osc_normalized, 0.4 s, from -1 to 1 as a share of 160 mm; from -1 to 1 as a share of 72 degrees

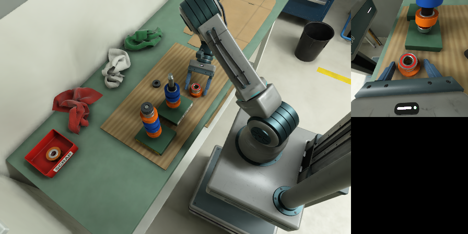R 375 -160 847, -5 77 -63, 100 7 0, 77. Base. Camera 142 404 1693, 26 -42 -87, -89 -44 -6

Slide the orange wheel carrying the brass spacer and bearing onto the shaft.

[0.001, -0.001, 0.011, 0.000, 0.000, 0.000, 0.16, 0.000, 0.000, 0.000]
